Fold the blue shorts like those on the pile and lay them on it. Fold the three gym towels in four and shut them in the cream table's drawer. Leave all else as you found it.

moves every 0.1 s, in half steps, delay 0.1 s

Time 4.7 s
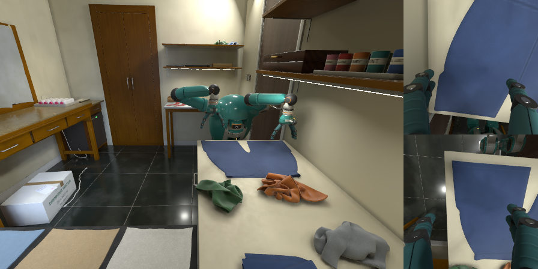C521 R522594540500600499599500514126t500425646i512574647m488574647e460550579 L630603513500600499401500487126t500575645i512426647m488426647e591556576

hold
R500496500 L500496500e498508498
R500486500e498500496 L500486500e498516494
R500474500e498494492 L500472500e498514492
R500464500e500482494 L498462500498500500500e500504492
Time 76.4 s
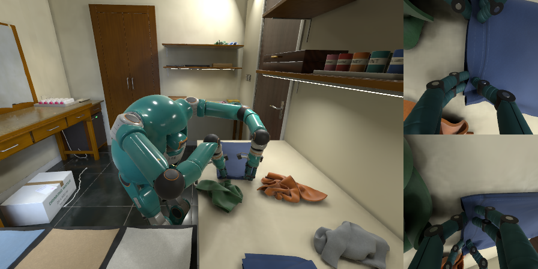C521 R532630450533590530489473596005t500490646i512514647m488509646e476586368 L561630447487598517505483598004t500509647i512490647m488486646e566566512

Rt500506499m500495500 Lt500497499i500507499m500506500
Rt500506500m500495500 Li500504499
Rt500504500i500499500m500494500 Li500502499m500507499
Rt500512494i500490497m500490496 Lm500507499
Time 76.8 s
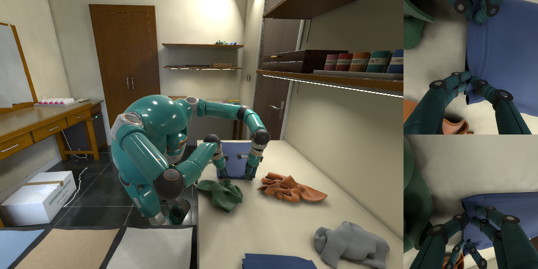C521 R532630450533590529489473596001t500493647i512516647m488506647e476586368 L560630447487598517505483598001t500508647i512493648m488488647e566566512

Rt500523486i500480493m500481490 Lm500507499
Rt500531479i500474489m500475485 Lt500496498i500503499m500502499
Lt500485493i500511495m500510495
Rt500528481i500481490 Lt500475486i500519491m500518491
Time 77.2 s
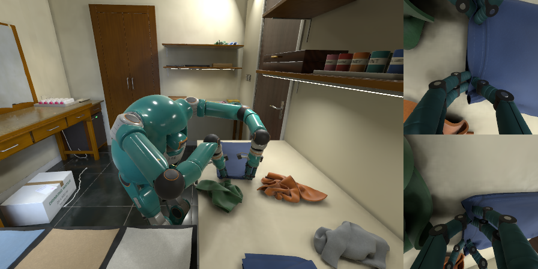C521 R532630450533590529489473596000t500496645i512510646m488505648e476586368 L560630447487598517505483598000t500509647i512492647m488491648e566566512

Lt500469480i500524487m500524487
hold
Lt500472482
Lt500473482
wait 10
R499502498
hold
hold
L502498504t500477485i500519490m500519490
L502492504t500496494i500502496m500503496e501488502
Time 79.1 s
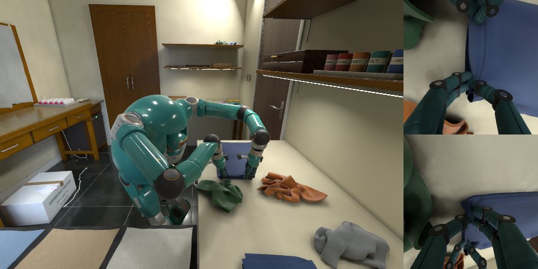C521 R532630450533590529489473596000t500496645i512509645m488505647e476586368 L560630447487598518505483598000t500504645i512494647m488492646e566566512

L501494502t500519500i500482500m500484500
Lt500525501i500477500m500478500
Lt500528502i500475501m500477501
Lt500515501i500486501m500487501
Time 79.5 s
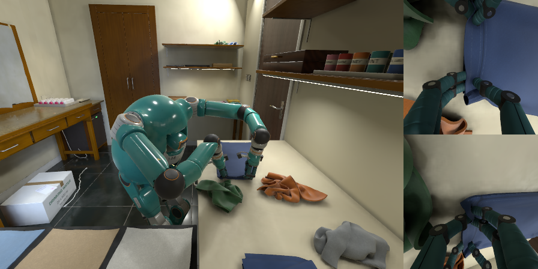C521 R532630450533590529489473596000t500496645i512509645m488505647e476586368 L560629448487598518505483598018t500517645i512483646m488481646e566564512

Lt500506500i500494500m500495500
Li500499500
Lm500501500
L500496500
L500480500
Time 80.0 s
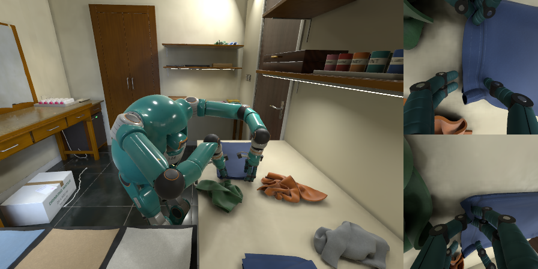C521 R532630450533590529489473596000t500496645i512509645m488505647e476586368 L560629448487598518505483598046t500532645i512469646m488469646e566564512

L502460499
L501452497
L499454498500502500500
L503472501497516499500
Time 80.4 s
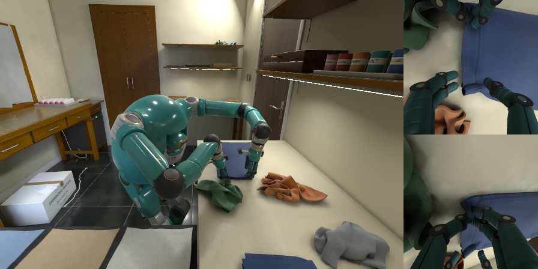C521 R532630450533590529489473596000t500496645i512509645m488505647e476586368 L561621448487598518505483598046t500532645i512469646m488470646e566561512

L506490504494530501500
L507498506491536500500
L509498505491536500500
L508498503491538500500
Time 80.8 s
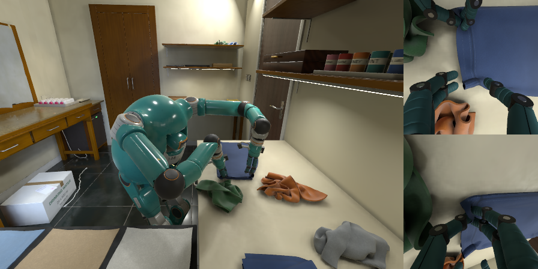C521 R532630450533590529489473596000t500496645i512509645m488505647e476586368 L562618448491598516523487596046t500532645i512469646m488470646e567559514

L506498504491538500500e502492514
L506498504493536499500
L509498505493536499500
L508500503491536500500
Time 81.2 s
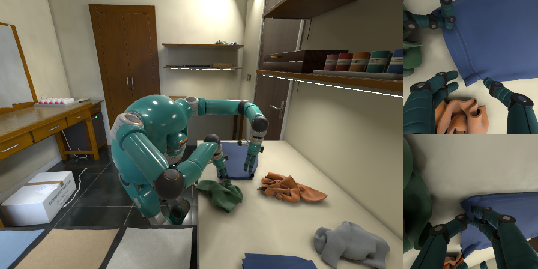C521 R532630450533590529489473596000t500496645i512509645m488505647e476586368 L563617449495599511549492587046t500532645i512469646m488470646e567558518

L509498505491536500500
L507498506491538500500
L506500504491538500500
L507500506491536500500
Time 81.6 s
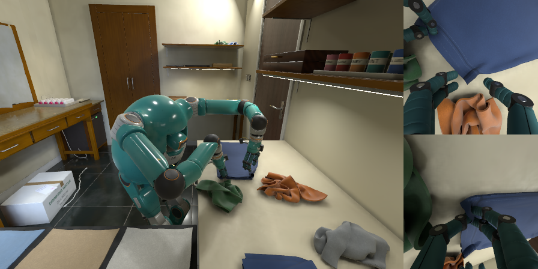C521 R532630450533590529489473596000t500496645i512509645m488505647e476586368 L565617450499600506572497570046t500532645i512469646m488470646e568559522

L508498503491536500500
L505500502495536503500
L503502501499534507500
L500504500500534509500
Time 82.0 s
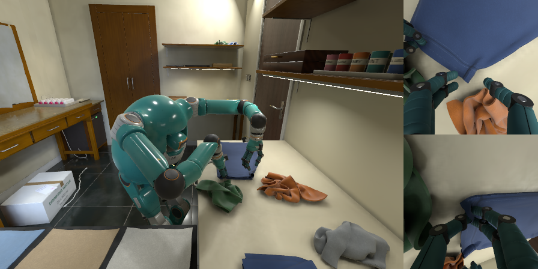C521 R532630450533590529489473596000t500496645i512509645m488505647e476586368 L567616451500600500586500550046t500532645i512469646m488470646e568559526

L500504500500534509500
L502502499500534509500e499498494
L502502499500534509500
L502502499500534509500
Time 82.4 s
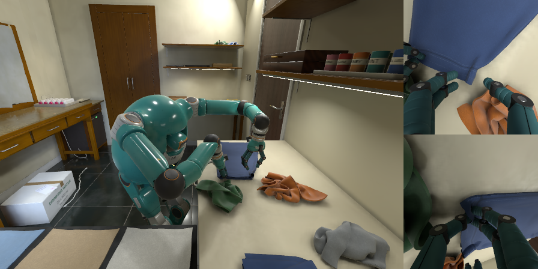C521 R532630450533590529489473596000t500496645i512509645m488505647e476586368 L567617451493600501597507523046t500532645i512469646m488470646e568560525

L500506500500534509500
L499504498500532509500
L499504498500534509500
L502502499500534509500
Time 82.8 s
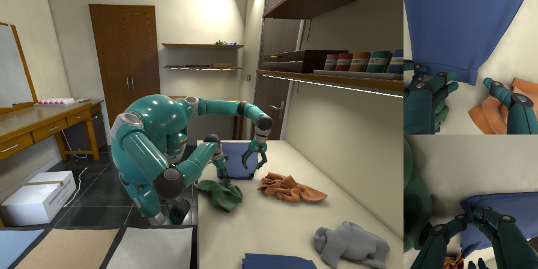C521 R532630450533590529489473596000t500496645i512509645m488505647e476586368 L567618451487599503599513498046t500532645i512469646m488470646e568561523

L502502499500534509500
L500504500500534509500
L500504500502534508500
L502504499502534508500
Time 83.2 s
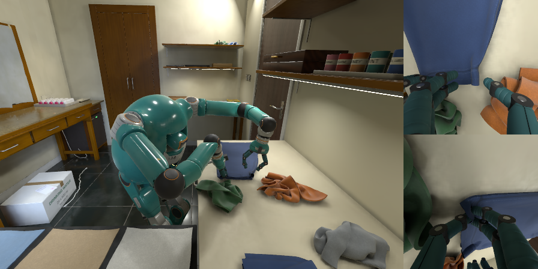C521 R532630450533590529489473596000t500496645i512509645m488505647e476586368 L567618451482598507594520472046t500532645i512469646m488470646e567563521

L501502497500532509500
L499502498500520504500
hold
L500500500500500500500
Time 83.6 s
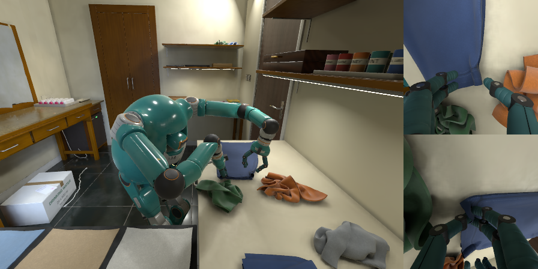C521 R532630450533590529489473596000t500496645i512509645m488505647e476586368 L567619450479597512585524453046t500532645i512469646m488470646e567564518

hold
hold
L501516502e501500502
L499530503
L497536503
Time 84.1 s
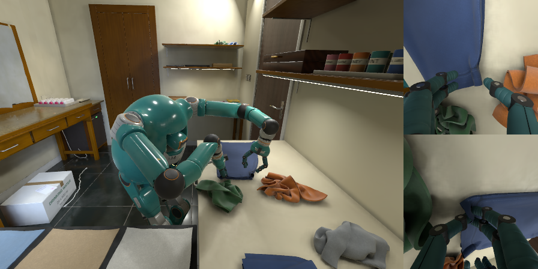C521 R532630450533590529489473596000t500496645i512509645m488505647e476586368 L567620451479597512585524453046t500532645i512469646m488470646e567564518

L497534503
L499526503
L498518501
L498514501
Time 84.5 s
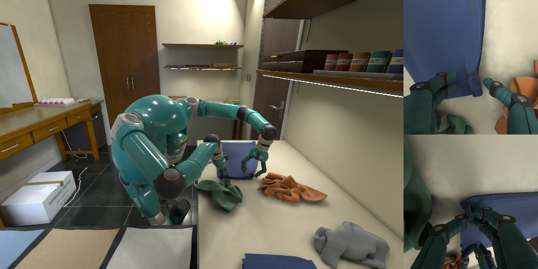C521 R532630450533590529489473596000t500496645i512509645m488505647e476586368 L566627451479597512585524453046t500532645i512469646m488470646e567567518

L498512501
L498512501
L496514502
L496514502t500501501
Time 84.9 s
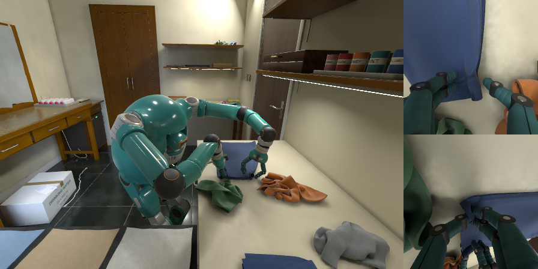C521 R532630450533590529489473596000t500496645i512509645m488505647e476586368 L566629451479597511585524453044t500531645i512469646m488470646e567568519

hold
hold
Lt500498501i500504500m500504500
Lt500497501i500505500m500505500
Lt500497501
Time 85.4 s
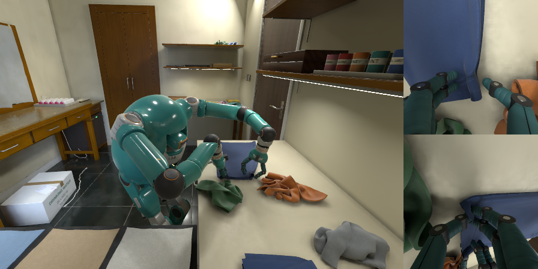C521 R532630450533590529489473596000t500496645i512509645m488505647e476586368 L567629451480597511585522453041t500530645i512471646m488471646e567568519

Lt500497501i500505500m500505500
Lt500496501i500505500m500505500
Li500505500
Lt500496500i500505500m500505500
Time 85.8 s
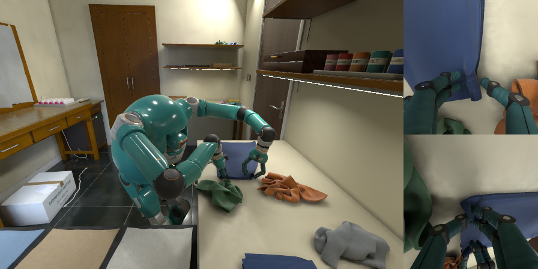C521 R532630450533590529489473596000t500496645i512509645m488505647e476586368 L566629451480597511585522453033t500526645i512476646m488476646e567568519

Lt500496500i500505500m500505500
Li500505500
Lt500497501i500505500m500505500
Lt500497501i500505500m500505500
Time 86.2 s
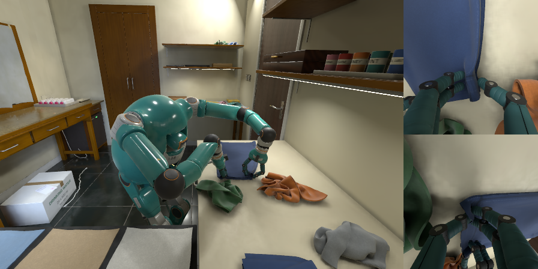C521 R532630450533590529489473596000t500496645i512509645m488505647e476586368 L566630451480597511585523453022t500521645i512482646m488482647e567569519

Lt500497501i500505500m500505500
Lt500497501i500505500m500505500
Lt500496501i500505500m500506500
Lt500496501i500505500m500506500
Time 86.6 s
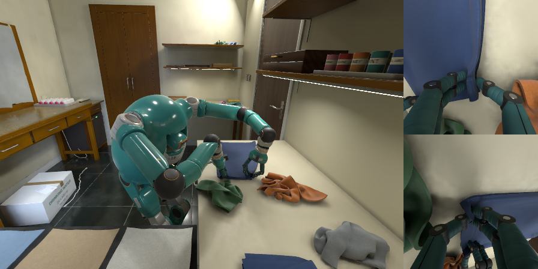C521 R532630450533590529489473596000t500496645i512509645m488505647e476586368 L566630451480597511585523453014t500517645i512487647m488485647e567569519

Lt500496500i500505500m500506499
Lt500495500i500506500m500507499
Lt500495500i500507499m500508499
Lt500495500i500507499m500505499
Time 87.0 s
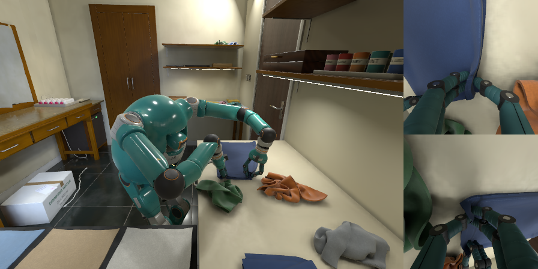C521 R532630450533590529489473596000t500496645i512509645m488505647e476586368 L566630451479597512585524453006t500513646i512491648m488489648e567569519

Li500508499m500502499
Lt500498499i500505499m500504498
Lt500488495i500511495m500513495
Lt500477488i500519490m500521491
Lt500471482i500525486m500526487
Li500524486
hold
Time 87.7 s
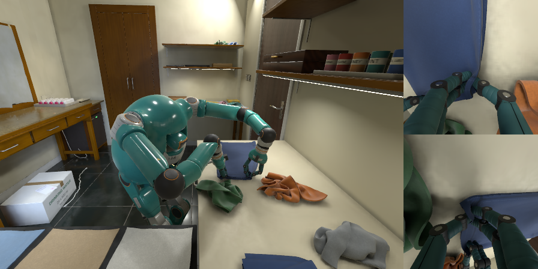C521 R532630450533590529489473596000t500496645i512509645m488505647e476586368 L566630452479597512585524453000t500508645i512494647m488493647e567569519

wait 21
L504500498t500477486i500520489m500520490
L505492496t500495495i500501496m500502496
L503494497t500518500i500480499m500482499
L500496500t500526501i500478500m500477500
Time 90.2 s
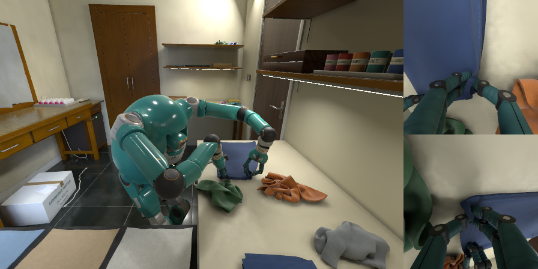C521 R532630450533590529489473596000t500496645i512509645m488505647e476586368 L566629451479597512585525453000t500508644i512493646m488491646e567568518

L495498504t500529502i500473501m500474501
L493498503t500515501i500485501m500485501
L495498503t500504500m500494500
L496498502i500498500
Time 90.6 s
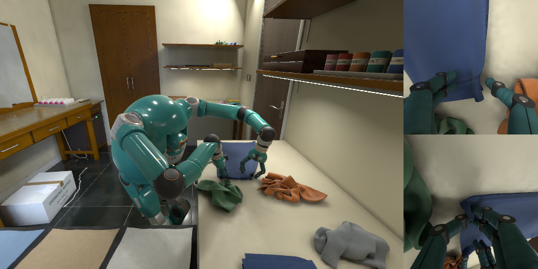C521 R532630450533590529489473596000t500496645i512509645m488505647e476586368 L565628452479597512585524453051t500536646i512468647m488467647e567568519

L495500503
L495500503
L495498503
L495498503
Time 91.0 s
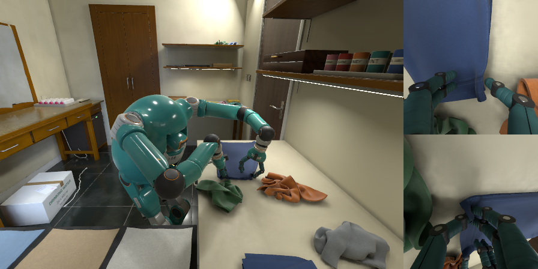C521 R532630450533590529489473596000t500496645i512509645m488505647e476586368 L564628452479597512585524453051t500535645i512467647m488467647e567568520

L495500504
L495500504
L495498503
L494498501
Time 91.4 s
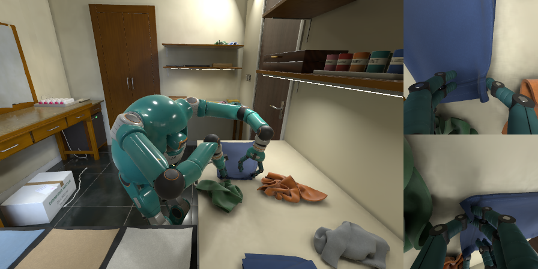C521 R532630450533590529489473596000t500496645i512509645m488505647e476586368 L563628453479597512585524453051t500535645i512467647m488467647e567568521

L495500503
L495500503
hold
hold
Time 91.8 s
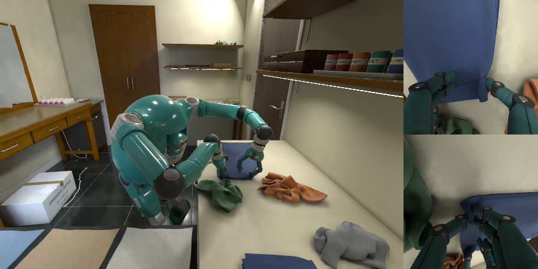C521 R532630450533590529489473596000t500496645i512509645m488505647e476586368 L562627454479597512585524453051t500535645i512467647m488467647e567568521

L500504500498500496500
L500508500497500493500
L498510501495500494500
L499510498495500494500
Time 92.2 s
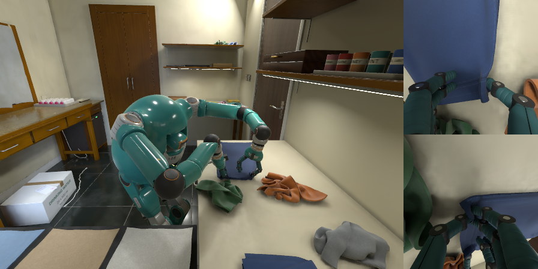C521 R532630450533590529489473596000t500496645i512509645m488505647e476586368 L562628454481598511585521453051t500535645i512467647m488467647e567568522

L499506498497500495500
hold
hold
hold
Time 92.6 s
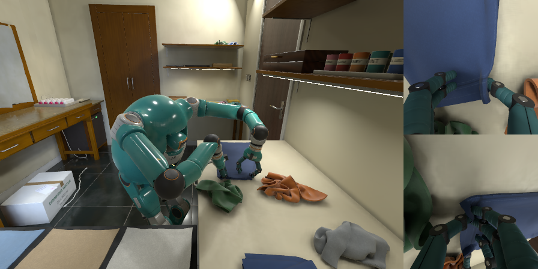C521 R532630450533590529489473596000t500496645i512509645m488505647e476586368 L562629453485599508586517452050t500534645i512467647m488467647e567568523

L498506501t500496500i500505500m500504500
L496508502m500505500
L495508503502500504500t500495500i500505500m500505500
L493508503i500506500m500505500
L491506504503500505500t500496500i500506500m500505500
L492506506504500505500t500496501i500506500m500505500
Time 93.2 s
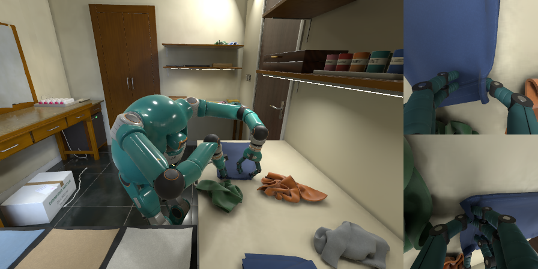C521 R532630450533590529489473596000t500496645i512509645m488505647e476586368 L561629453485598508586517452042t500531645i512472647m488472647e567568524

L494506505505500506500t500496501i500506500m500505500
L494506505t500496500i500506500m500505500
L492508506503502505500t500495500i500506500m500505500
L492508506503500507500t500494500i500506500m500505500
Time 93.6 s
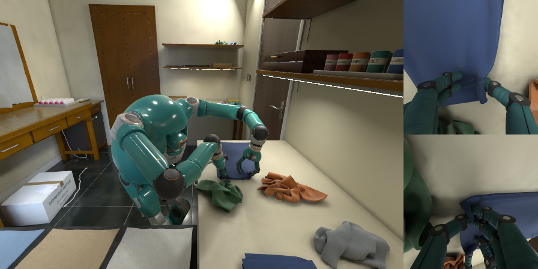C521 R532630450533590529489473596000t500496645i512509645m488505647e476586368 L560629454482598510586520453033t500528646i512479647m488478647e567569523

L491506504505500506500i500506500m500505500e500498496
L491506504505500506500t500495500i500506500m500505500
L492506506t500495500i500506500m500505500
L492504506503500505500t500495500i500506500m500505500
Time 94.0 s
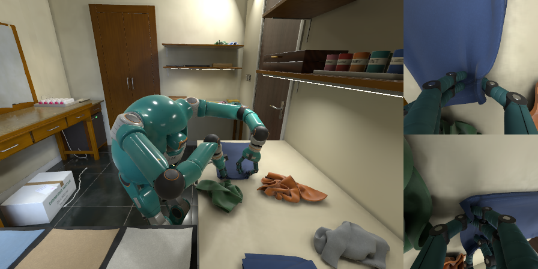C521 R532630450533590529489473596000t500496645i512508645m488505647e476586368 L559629455479597511585524453022t500523645i512486647m488483647e567568523

L492504506t500495500i500506499m500505500
L493502503t500495500i500506499m500505500
L493502503t500495500i500506500m500505500
Lt500495500i500505500m500505500
